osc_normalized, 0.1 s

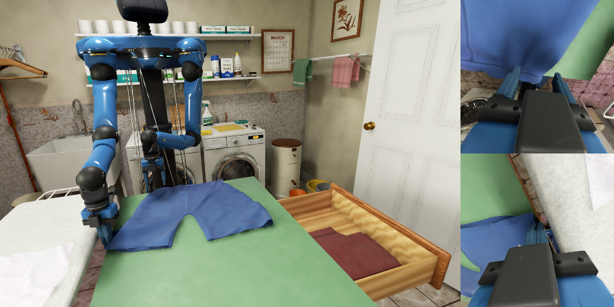R 656 -221 192, 0 0 -100, -27 -96 0, 3. L 329 -50 219, 3 -1 -100, -10 -99 0, 68. Base. Camera 1410 -13 697, -90 29 -32, 32 95 -4

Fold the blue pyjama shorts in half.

[0.003, 0.014, -0.002, 0.000, 0.000, 0.000, 0.98, 0.000, 0.000, 0.000, 0.000, 0.000, 0.000, -0.45, -0.005, -0.014, 0.000]
